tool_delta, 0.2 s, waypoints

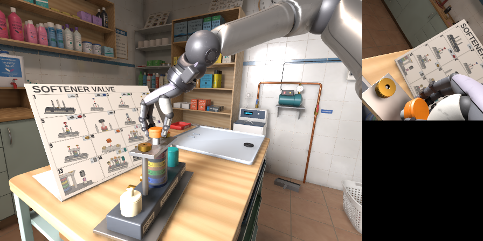R -55 104 391, 0 100 0, -95 0 31, 25, tips 13 20 104, 18 58 106, 3 58 105, -10 51 102. Base. Camera 271, 0 19 98, 100 -3 0

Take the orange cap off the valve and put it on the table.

R500500490500500500485t503536484i499475491m501487495r500500500 B500500500
